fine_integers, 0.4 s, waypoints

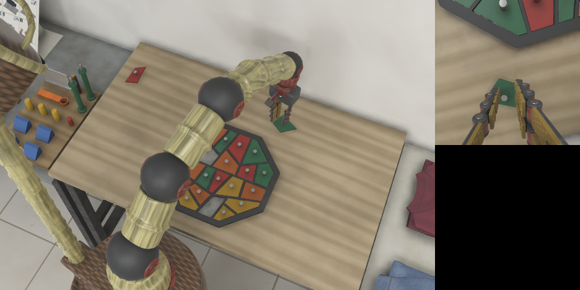R 766 9 63, -1 0 -100, 5 100 0, 25. Base. Camera -194 -434 1550, 42 32 -85, 59 -81 -1
76628,948,6345,-710,-31357,36,2501,0,0,0

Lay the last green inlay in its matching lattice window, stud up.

78643,127,5682,-674,-31440,61,2502,82,-38,8
